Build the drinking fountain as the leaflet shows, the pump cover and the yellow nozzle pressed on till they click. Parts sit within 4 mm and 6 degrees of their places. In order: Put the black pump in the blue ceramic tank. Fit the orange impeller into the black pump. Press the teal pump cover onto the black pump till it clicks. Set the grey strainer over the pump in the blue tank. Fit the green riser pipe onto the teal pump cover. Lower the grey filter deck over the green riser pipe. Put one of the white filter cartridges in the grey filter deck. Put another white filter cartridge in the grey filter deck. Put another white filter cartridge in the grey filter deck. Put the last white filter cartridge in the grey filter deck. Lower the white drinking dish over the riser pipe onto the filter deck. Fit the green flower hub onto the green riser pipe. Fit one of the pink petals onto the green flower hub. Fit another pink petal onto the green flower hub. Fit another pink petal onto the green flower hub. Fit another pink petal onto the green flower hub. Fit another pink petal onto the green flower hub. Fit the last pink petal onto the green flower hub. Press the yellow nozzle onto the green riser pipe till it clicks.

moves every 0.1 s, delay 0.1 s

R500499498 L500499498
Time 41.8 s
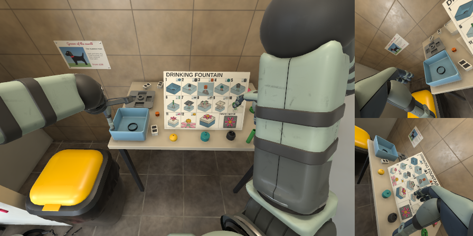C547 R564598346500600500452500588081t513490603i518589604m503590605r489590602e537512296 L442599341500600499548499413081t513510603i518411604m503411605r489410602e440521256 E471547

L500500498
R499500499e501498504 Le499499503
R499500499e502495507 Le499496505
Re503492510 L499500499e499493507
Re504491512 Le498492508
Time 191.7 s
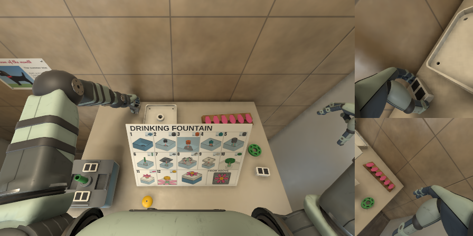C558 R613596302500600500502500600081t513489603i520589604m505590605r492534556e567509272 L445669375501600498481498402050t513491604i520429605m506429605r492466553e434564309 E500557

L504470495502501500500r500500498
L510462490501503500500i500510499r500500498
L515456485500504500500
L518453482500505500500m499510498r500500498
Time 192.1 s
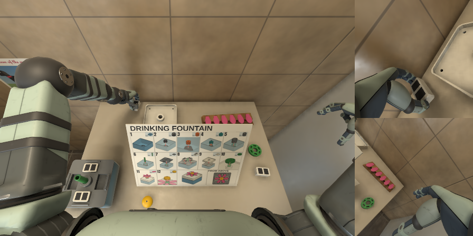C558 R613596302500600500502500600081t513489603i520589604m505590605r492534556e567509272 L447658373501600500479500402050t513491605i520429606m506429605r492466550e435553307 E500557

L519454482500506500500
L519454482500506500500
L518456482500505500500r500499499e504464479
L517458483500505500500e503469479
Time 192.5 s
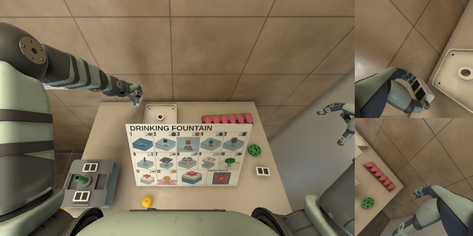C558 R613596302500600500502500600081t513489603i520589604m505590605r492534556e567509272 L455637365500600500471500404050t513492605i520430605m505430605r492466549e437533299 E500557

L515464486499504500500
L511473489499503500500
L506484493500502500500r500499499
L502493497
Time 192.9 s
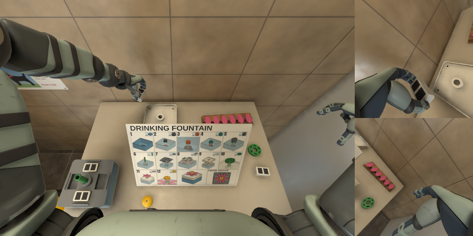C558 R613596302500600500502500600081t513489603i520589604m505590605r492534556e567509272 L462622359500600500465500406050t513492605i520430605m505430605r492465548e438522291 E500557

hold
hold
hold
hold
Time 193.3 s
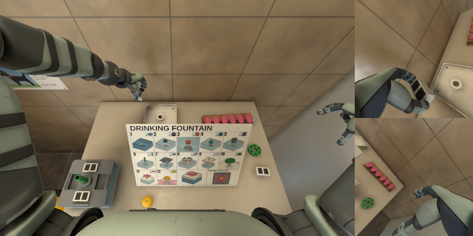C558 R613596302500600500502500600081t513489603i520589604m505590605r492534556e567509272 L463620359500600500465500406050t513492605i520430605m505430605r492464547e439520289 E500557

hold
L499499498
hold
R499499499
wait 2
B498502503
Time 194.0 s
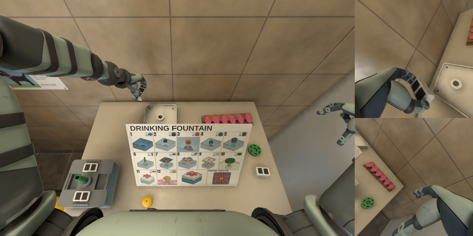C558 R613596302500600500502500600081t513489603i520589604m505590605r492534556e567509272 L462620358500600500465500406050t513492605i520430605m505430605r492464547e439520289 E500557

B494505513
B488510528
B481515542
B476519553
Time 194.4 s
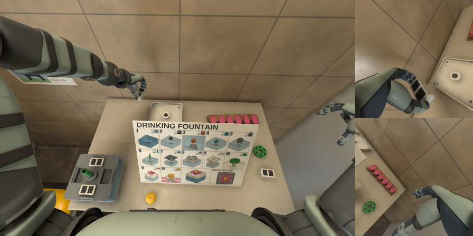C558 R612596302499600500502500600081t513489603i520589604m505590605r492534556e567509271 L462620358499600500465500406050t513492605i520430605m505430605r492464547e439520290 E500557

B472522562
B469524568
B467525572
B468524571
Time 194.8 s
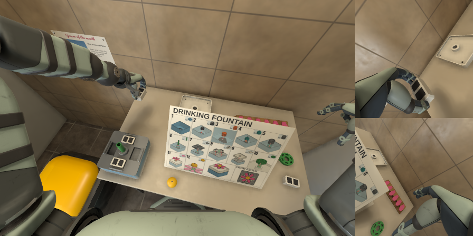C558 R613596302500600500502500600081t513489603i520589604m505590605r492534556e570509271 L462620358500600500465500406050t513492605i520430605m505430605r492464547e442520292 E500557

B469523568
B472521561
B477518552
B482515541
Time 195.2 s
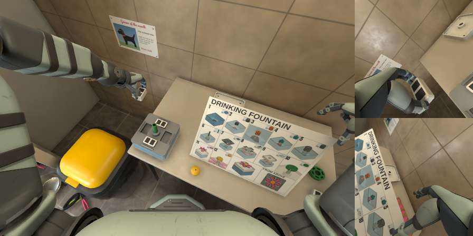C558 R613596302500600500502500600081t513489603i520589604m505590605r492534556e570509272 L463620359500600500465500406050t513492605i520430605m505430605r492464547e442520292 E500557

B488510528
B494505513
hold
hold
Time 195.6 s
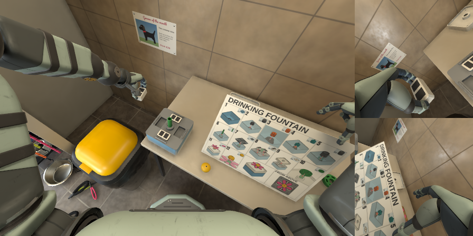C558 R614596303500600500502500600081t513489603i520589604m505590605r492534556e568509273 L463620359500600500465500406050t513492605i520430605m505430605r492464547e440521290 E500557

hold
hold
hold
hold
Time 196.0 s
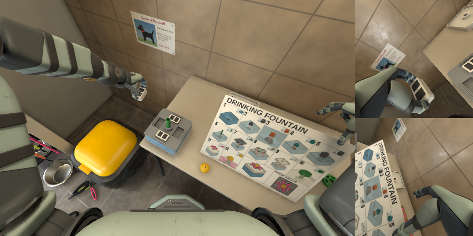C558 R613596302500600500502500600081t513489603i520589604m505590605r492534556e567509272 L462620358500600500465500406050t513492605i520430605m505430605r492464547e438520289 E500557

hold
hold
L509500492500502500500
L519500483500505500500
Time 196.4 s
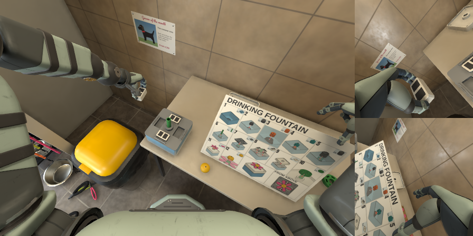C558 R613596302500600500502500600081t513489603i520589604m505590605r492534556e567509272 L463620358500600500464500407050t513492605i520430605m505430605r492464547e439520289 E500557

L528500474500508500500
L534504469500509500500
L532518472500509500500
L526534478500507500500
